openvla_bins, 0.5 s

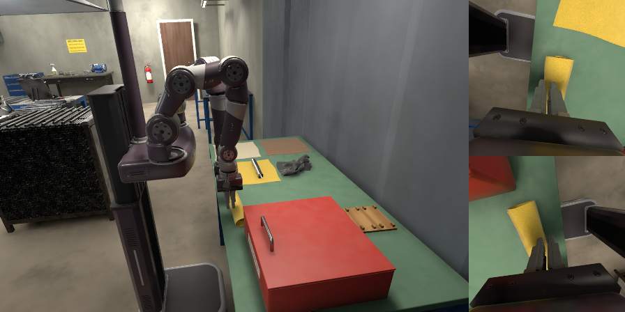R -16 188 1028, 4 92 40, -99 8 -10, 10. L -33 141 1140, 4 91 40, 99 -9 11, 10. Base. Camera 631, -4 -92 -40

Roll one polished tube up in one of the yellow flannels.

136 121 126 128 128 128 27 137 121 127 128 128 128 27 128 128 128
